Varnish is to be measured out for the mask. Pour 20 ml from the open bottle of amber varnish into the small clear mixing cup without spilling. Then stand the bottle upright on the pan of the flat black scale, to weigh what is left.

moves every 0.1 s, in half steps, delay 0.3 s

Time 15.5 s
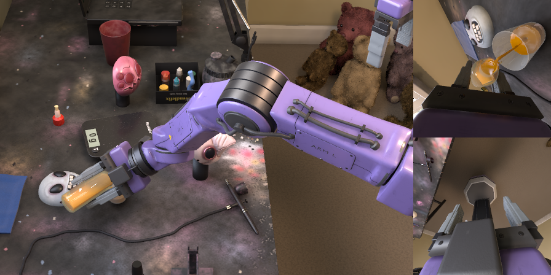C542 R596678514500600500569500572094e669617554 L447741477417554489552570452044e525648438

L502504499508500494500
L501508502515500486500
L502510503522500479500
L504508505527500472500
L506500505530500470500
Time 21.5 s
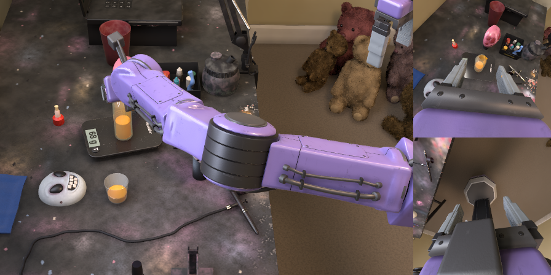C542 R596678514500600500569500572094e669617554 L467709520479567572596500528068e518648411

hold
hold
hold
hold
hold
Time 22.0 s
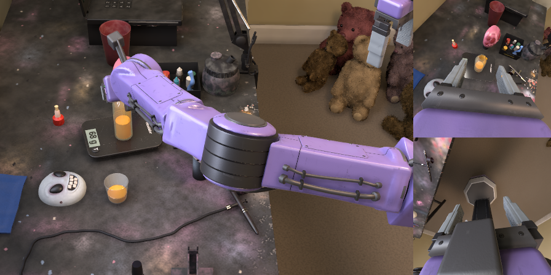C542 R596678514500600500569500572094e669617554 L467709520479567572596500528068e518648411

hold
hold
hold
hold
hold
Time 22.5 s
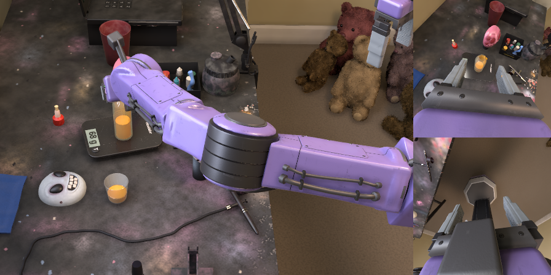C542 R596678514500600500569500572094e669617554 L467709520479567572596500528068e517648411

hold
hold
hold
hold
hold
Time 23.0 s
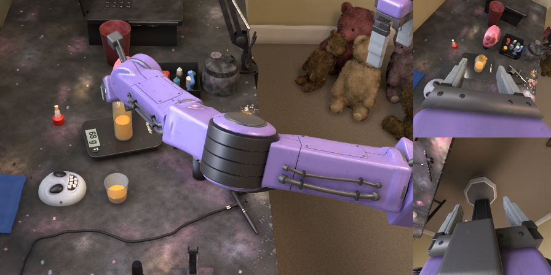C542 R596678514500600500569500572094e669617554 L467709520479567572596500528068e517648411

done
